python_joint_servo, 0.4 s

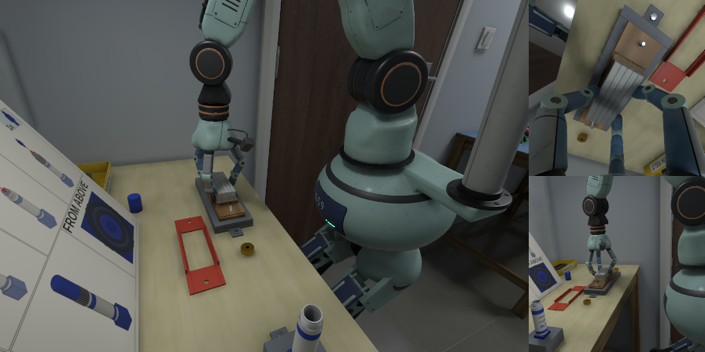R joints 8 15 134 5 21 -19, 310 -45 56, 0 1 -100, 99 12 0, 50, tips 0 -36 146, 28 15 146, -27 16 146. Torso joints 200. Base. Camera 360 469 337, -27 -85 -45, -96 27 7
arm.servo_j([0.135, 0.258, 2.340, 0.082, 0.368, -0.330])
arm.gripper.move(0.050)
arm.move_thumb(0.000, -0.036, 0.146)
arm.move_index(0.028, 0.015, 0.146)
arm.move_middle(-0.027, 0.016, 0.146)
torso.move(0.200)
base.move(0.000, 0.000, 0.000)

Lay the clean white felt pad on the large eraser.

arm.servo_j([0.135, 0.272, 2.341, 0.087, 0.354, -0.336])
arm.gripper.move(0.035)
arm.move_thumb(0.000, -0.025, 0.143)
arm.move_index(0.026, 0.009, 0.145)
arm.move_middle(-0.022, 0.007, 0.143)
